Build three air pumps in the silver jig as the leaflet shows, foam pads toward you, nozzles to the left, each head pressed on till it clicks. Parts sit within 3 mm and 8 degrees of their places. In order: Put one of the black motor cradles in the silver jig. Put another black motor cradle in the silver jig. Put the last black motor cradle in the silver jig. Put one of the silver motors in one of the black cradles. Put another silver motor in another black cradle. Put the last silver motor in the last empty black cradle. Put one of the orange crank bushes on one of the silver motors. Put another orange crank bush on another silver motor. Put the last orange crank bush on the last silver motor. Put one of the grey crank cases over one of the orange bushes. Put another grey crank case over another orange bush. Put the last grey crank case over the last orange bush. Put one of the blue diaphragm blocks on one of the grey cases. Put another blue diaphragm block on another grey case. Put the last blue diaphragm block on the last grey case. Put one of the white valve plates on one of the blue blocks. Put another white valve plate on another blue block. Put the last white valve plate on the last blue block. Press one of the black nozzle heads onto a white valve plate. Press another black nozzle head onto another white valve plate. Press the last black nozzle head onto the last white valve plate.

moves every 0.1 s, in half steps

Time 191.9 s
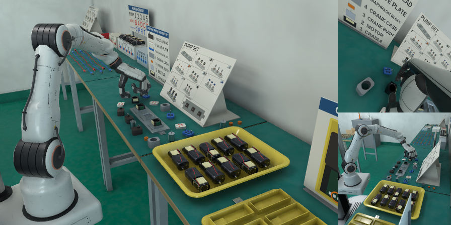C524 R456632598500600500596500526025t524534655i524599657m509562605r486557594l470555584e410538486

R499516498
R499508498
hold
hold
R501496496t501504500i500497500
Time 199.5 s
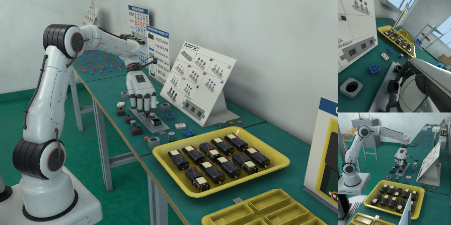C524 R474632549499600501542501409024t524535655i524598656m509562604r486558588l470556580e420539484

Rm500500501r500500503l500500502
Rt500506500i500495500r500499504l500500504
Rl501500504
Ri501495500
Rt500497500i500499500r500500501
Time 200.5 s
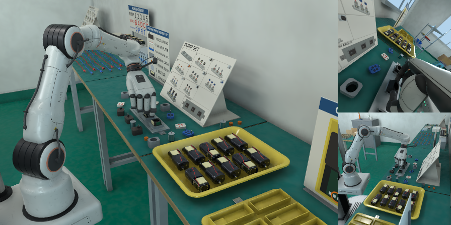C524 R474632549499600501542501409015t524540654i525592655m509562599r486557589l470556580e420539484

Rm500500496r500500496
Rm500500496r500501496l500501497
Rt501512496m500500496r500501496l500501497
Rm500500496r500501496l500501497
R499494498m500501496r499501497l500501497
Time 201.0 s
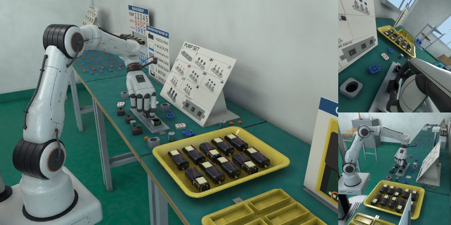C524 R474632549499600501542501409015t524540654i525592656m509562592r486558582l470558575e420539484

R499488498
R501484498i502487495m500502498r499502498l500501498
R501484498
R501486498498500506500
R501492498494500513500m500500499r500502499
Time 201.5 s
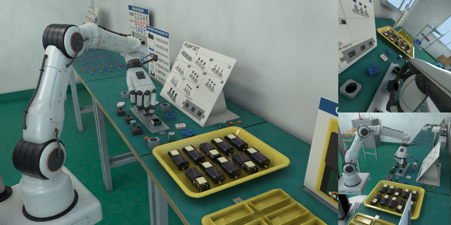C524 R474629549496600500542501409016t524540654i525592656m509564589r486559580l469559572e420539483

R502496499490498520500
R504496499486498525500
R505496497483500528500
R502498499483498530500
R502498499486498527500
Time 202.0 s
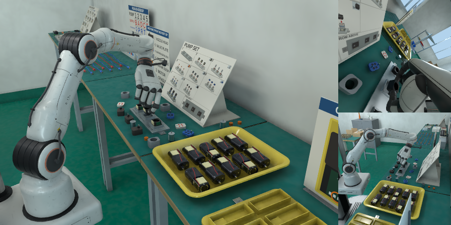C524 R474627548472595486543499410016t524540654i525592656m509564589r486561579l469559572e428547492

R501498498489500524500
R501500498493500517500
R501504498
R499504498499500502500
R499502498
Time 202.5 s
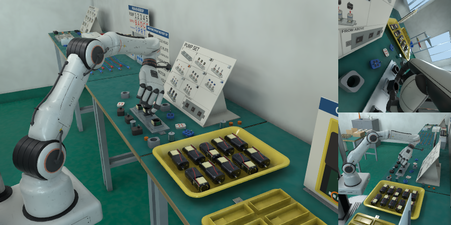C524 R473628548463591482543500410016t524540654i525592656m509564589r486561579l469559572e432552497

hold
hold
R501502498
R499504498
R499504496
R499504498
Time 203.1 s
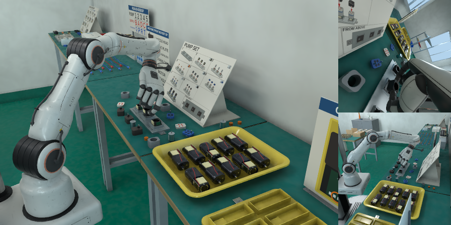C524 R473629548463591482543499410016t524540654i525592656m509564589r486561579l469559572e432552497

R501510498500502500500
R501514498
hold
R499500498
hold
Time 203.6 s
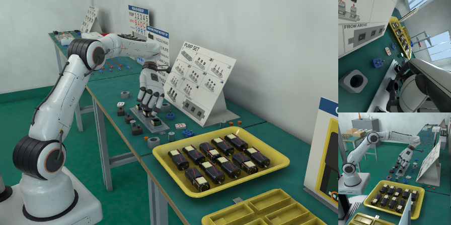C524 R473632548462591482542499409016t524540654i525592656m509564589r486561579l469559572e432553497

hold
R501504498
R501508498
hold
hold
Rt501509497i501491496
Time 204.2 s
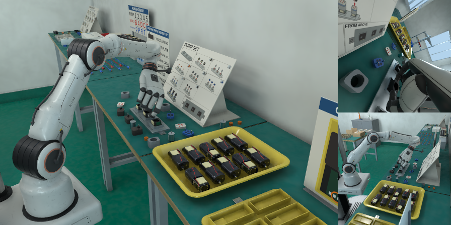C524 R473632548463591482542499409016t524540654i525592656m509564589r486561579l469559572e432553498

Rt500503499i500497499
Rt500499500i500501500
R499502498t500499500
Rt500498500i500502500
Rt500498500i500503500
Rt500496501i500504501
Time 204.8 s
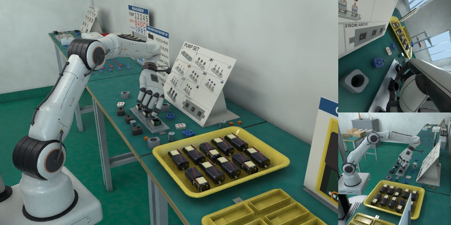C524 R473633548463591482542499409019t524538653i525594655m509564589r486561579l469559572e432553498

Rt500496501i500504501
Rt500496501
Rt500499500i500503502
Rt500499500i499503502
hold
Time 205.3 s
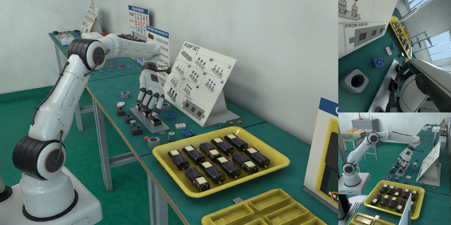C524 R473632548463591482542499409023t524536654i525596655m509564589r486561579l469559572e432553498

Ri499503502r501500500l499500500
hold
Ri500504502
R499500498r499500500l501500500
R499486496i500504503
R500468494502498501500t501503501i500498501m500498517r499496515l502496513
R506454481505494497500i499498499r500496514l502496512
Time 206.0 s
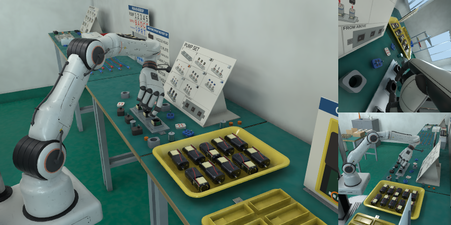C524 R473629548463591482543500410024t524536654i524599658m509562593r486559583l469557575e432552497

R513458464508490494500t500507499i500493497m500500509r500499508l501499507
R519468456510488493500t499500500i500498499m500501503r500500503l500500502
R522480452510486493500t500502499i501495499m500500499r500500499l501500500
R523490448509486490500t500498501i500499501m500500502r500500502l501500502
R525492445510484488500t500501500i500498500r500500501l500500501
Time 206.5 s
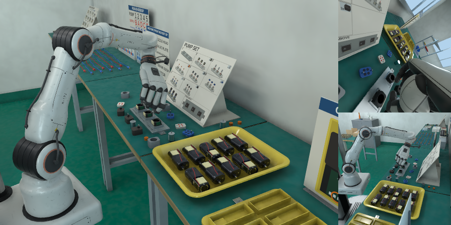C524 R479623537470595487553505416016t524540654i525593656m509562604r486557593l470555584e426540482

R525494443510484488500t501506498i501494498m500500497r500501497l500501498
R528494441510484488500t500501500i500501500m500500501r499500500l501500500
R529496438510482486500t500499501r500500501l500500501
R529496436510482486500
R529498436508482486500
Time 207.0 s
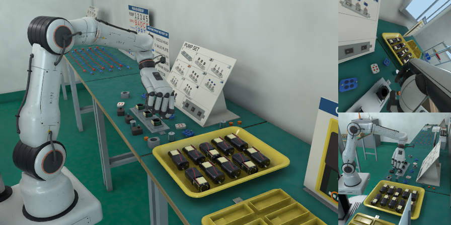C524 R487622521482598493567507426016t524541655i524593656m509562606r486557594l469556585e418530463

R529498438508482486500
R526498439508482486500l501500500
R526500441506482485500
R526502445506484487500
R525502449503486488500
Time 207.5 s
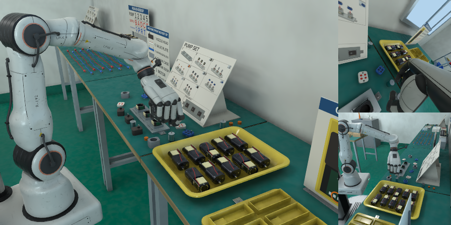C524 R496623506494600499580504439016t524540655i524594656m509562606r486557594l470556585e408526446

R519502458503490488500
R513502470502492492500
R507508483
R501512496
R500512500499500498500
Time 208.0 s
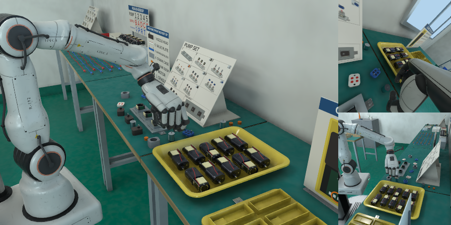C524 R499625499499600500583501445016t524540655i524594656m509562606r486557594l470556585e404526441

R500508500
hold
hold
hold
R506504508
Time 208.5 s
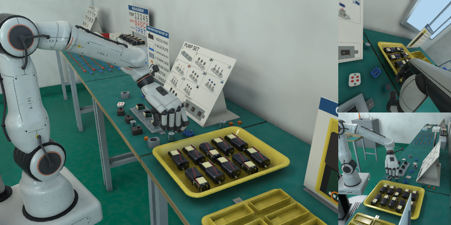C524 R499626499500600500583500445016t524540655i524594656m509562606r486557594l470556585e404526442

R512510516
R511520514
R505530506
R500528500
R499518498
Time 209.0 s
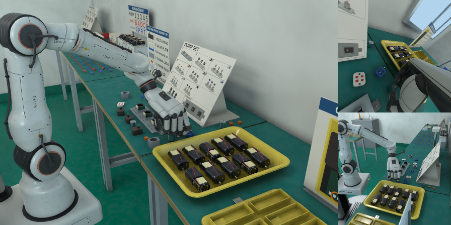C524 R501633502500600500583500445016t524540655i524594656m509562606r486557594l470556585e408526446

hold
hold
hold
R500500500t500505500i500495500
hold
Ri500495500
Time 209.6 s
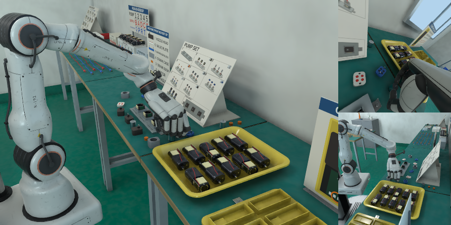C524 R501633502500600500583500445010t524545655i525590656m509562606r486557594l470556585e408526446

Rt500502500i500495500
hold
Rt500499499i500499499m500500499
Rt501503497i501496497m500500496r500500497l500500497
Rt501508496i501492496m500499495r500500496l501500496
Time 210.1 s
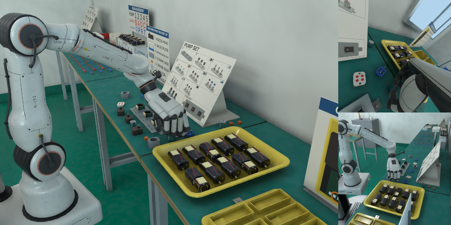C524 R501633502500600500583500445008t525545654i525587656m509562603r486557592l470556583e408526446

Rm500500495r500500496
Rt501510497i502491497m500500495r500500496l501501496
Rm500500495r500500496
Ri502491497m500500496r500501496l501501497
Rm500500496r500501496l500501497
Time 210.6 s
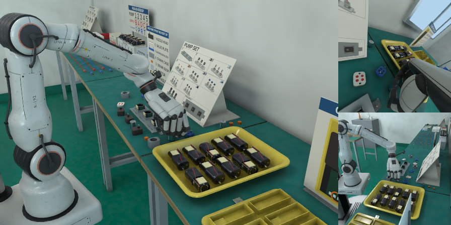C524 R501633502500600500583500445007t525546654i526586656m509562595r486558586l470557577e408526446

R498490499i501490496m500500496r499501496l500501497
R498472501m500500496r499501496l500501497
R495458511500494500500
R486452527498484499500m500502498r500502497l500501498
R477458543498476499500
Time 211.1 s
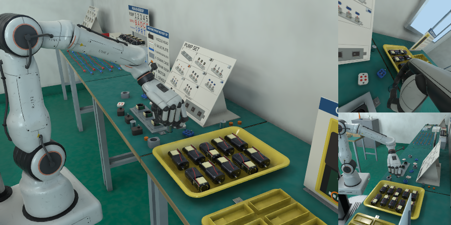C524 R499624506501600499588499452007t525546654i525586656m509563590r486559580l469559573e405526443

R470470552498470499500
R469480556498468499500m500501499r499502499
R469484556498468499500
R469490556498468499500
R469494556498468501500
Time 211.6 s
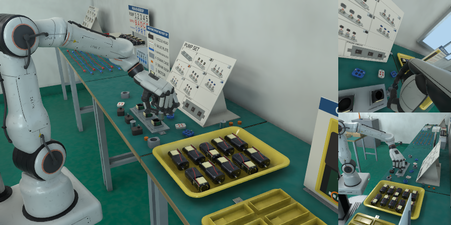C524 R490620521503600496598497480008t525546654i525586656m509564589r485561580l469559573e404526442

R473498548499472502500
R481500538502478501500
R488506521502486501500
R493512508
R500514500
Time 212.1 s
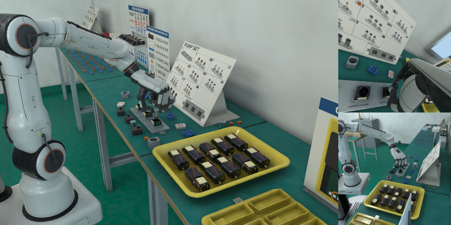C524 R486621529503600495600497494008t525546654i525586656m509564589r485561580l469559573e404526442

R501510498
R501506498
hold
hold
hold
R497500495500500494500
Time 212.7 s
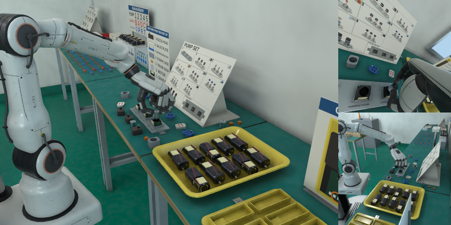C524 R487623529503600496600497494008t525546654i525586656m509564589r485561580l469559573e404526443

R494502492499500489500
R495504494498500491500
R499508498
R501512498
R501514498
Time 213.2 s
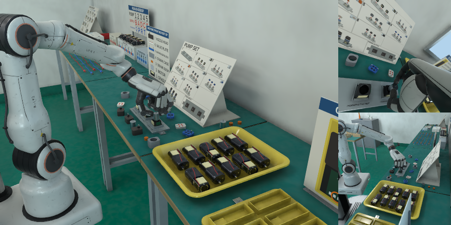C524 R486625528508600495599491494008t525546654i525586656m509564589r485561580l469559573e404526442

hold
R499502498
hold
hold
R501506498
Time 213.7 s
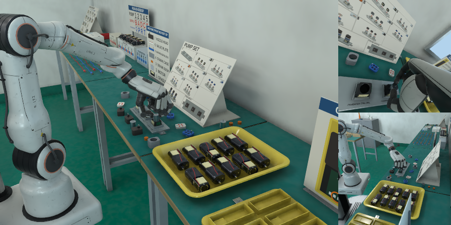C524 R486626528508600495599491494008t525546654i525586656m509564589r485561580l469559573e404526443

R501514498
R501516498
R501512498
hold
hold
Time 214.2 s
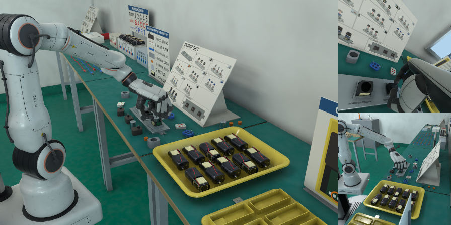C524 R486629528508600495599491494008t525546654i525586656m509564589r485561580l469559573e405526444

hold
Rt500505499i501495498
Rt499500500i500499500
Rt500499500i500501500
Rt500498500i500501500
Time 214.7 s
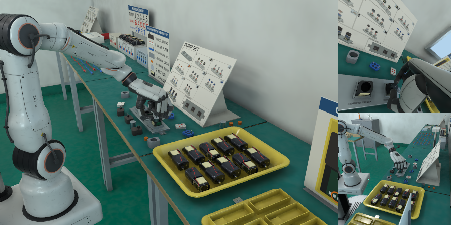C524 R486629528508600495599491494010t525544654i525587657m509564589r485561580l469559573e405526444

Rt500498499i500502499
Rt500497500i500502500
Rt500497500i499503500
Rt500499500i499503500m500499503r500499502l500499502
hold
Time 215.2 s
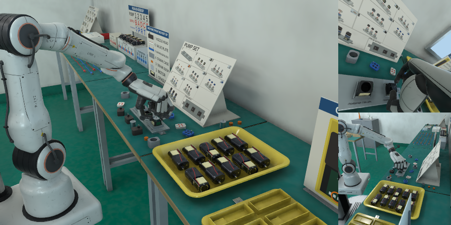C524 R486629528508600495599491494015t525541654i524591657m509563591r485560581l469558574e405526444

Rr500499502
hold
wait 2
R498476499
R494456498t500498501i500501500m500500502r500500502l501499502
R476454497501500502500t500499501i500502500m500499507r500498506l502498504
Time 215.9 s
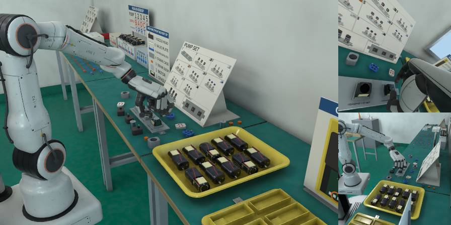C524 R486624528508600495599491494015t525541654i524592657m509563592r486559583l469558575e404526442

R454468495503500505500m500500508r500498506l501498504
R429490492504500507500m499500508r500499507l501498504
R413508491505500510500m499499506r500499506l501499504
R417516492505500510500m500499504r500500503
R440516493504500509500r500500502l500500502
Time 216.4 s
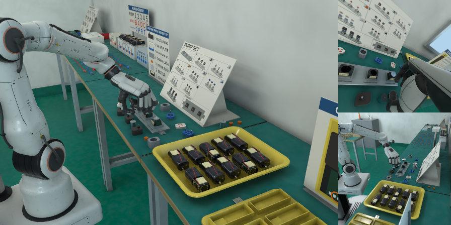C524 R467622526503600500600497494016t525540655i524594657m509561604r486557592l470555582e400527431

R468518497m500500501l500500502
R490518497m500500501r500500501
R499514498
R501508498
hold
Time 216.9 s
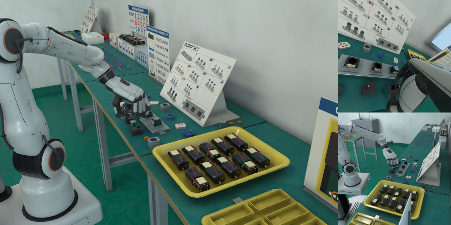C524 R462626526500600500600500493016t525540655i524594657m509561605r486557594l470555584e400527430

hold
hold
R497504510
R497510518
R498522514
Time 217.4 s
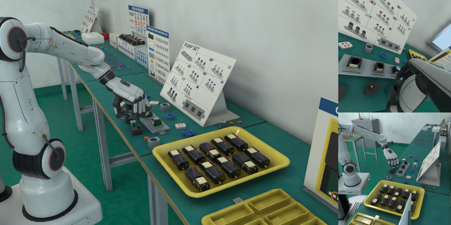C524 R462628528500600500600500493016t525540655i524594657m509561605r486557594l470555584e401526433

R498530506
R500526500
R501516498
hold
hold
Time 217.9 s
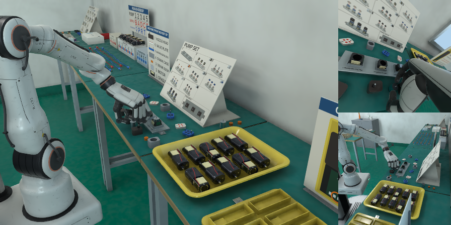C524 R462633529500600500600500493016t525540655i524594657m509561605r486557594l470555584e402526436

R500498500
Rt500502500i500497500
Rt500505500i501495500
Ri501495500
Ri501495500
Rt500502500i500495500
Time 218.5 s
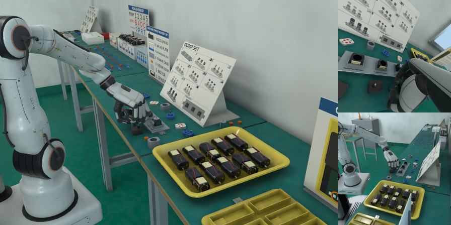C524 R462633529500600500600500494009t525545655i525588657m509561605r486557594l470555584e402526436

Rt500497500i500499500
Rt500501498i500497498m500500499r500500499l501501499
Rt501506496i501494496m500500496r500500496l501501497
Rt501510496i501491496m500500495l501501496
Rm500500495r500500496l501501496
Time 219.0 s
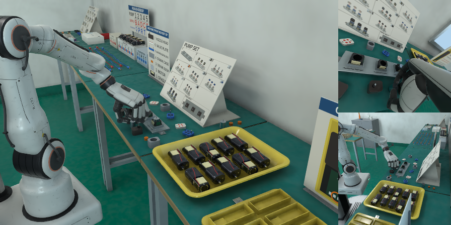C524 R462633529500600500600500494007t525545653i525585656m509562601r486557590l470556581e402526436

Rt501510497i502491497m500500495r500500496l501501496
Rm500500496r500501496
Rm500500496r500501496l500501497
R501496498i501490496m500500496r500501496l500501497
R500480500m500500496r500501496l500501497
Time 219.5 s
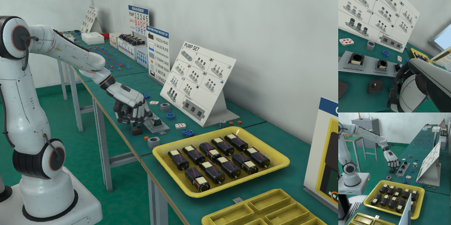C524 R462633529500600500600500494007t525546654i526585656m509562593r486558584l470558575e402526436

R503462505500498500500m500501496r500501496l500501497
R506446521501490498500
R512442539501482498500m500502498r499502498l500501499
R512454560499474498500
R511472576499470496500
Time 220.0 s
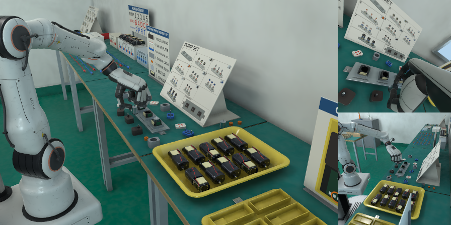C524 R464620539502600499600498509008t525546654i525585656m509564590r486560580l469559573e402526436

R510486588499468496500
R508494592499468496500
R508500592502468494500
R509504590502468494500
R506506571501474496500
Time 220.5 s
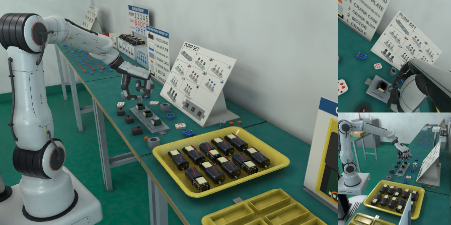C524 R466619564507600497592495538008t525546654i525585656m509564590r486560580l469559573e406527451

R505506554502480499500
R503508526504488499500
R501512504
R501512498
R501508498
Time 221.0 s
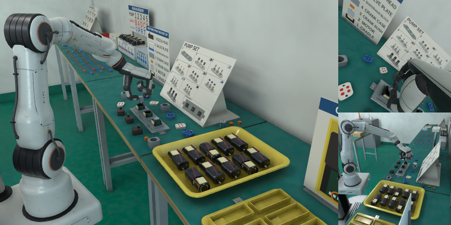C524 R467622570507600499589494545008t525546654i525585656m509564590r486560580l469559573e408527457

hold
hold
hold
R497500495
R496504493
R496506493
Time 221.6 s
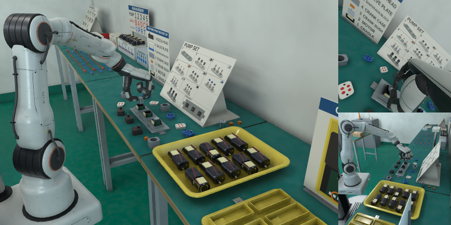C524 R466623569507600499589494545008t525546654i525585656m509564590r486560580l469559573e408527456

R499506496
R501508498
R501512498
R501508498
R501502498
